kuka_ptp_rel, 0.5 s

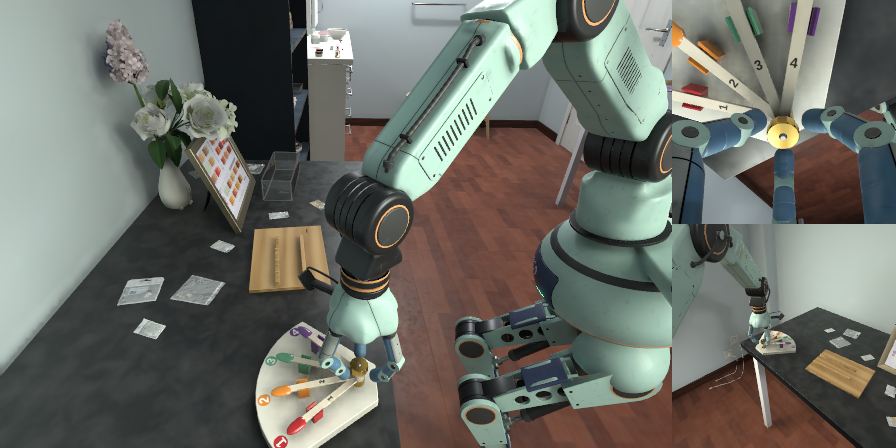R joints -44 39 85 -10 49 -169, 385 396 793, -1 0 -100, -78 -62 0, 34, tips 0 -25 146, 22 13 146, -21 12 146. Torso joints 171. Base. Camera 348 760 1256, 17 -83 -53, -98 -21 1

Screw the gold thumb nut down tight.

GRIP(21.2)
SET_thumb({thumb_x 0.0, thumb_y 4.4, thumb_z 0.7})
SET_index({index_x -3.6, index_y -2.8, index_z -0.4})
SET_middle({middle_x 5.0, middle_y -3.2, middle_z 0.7})
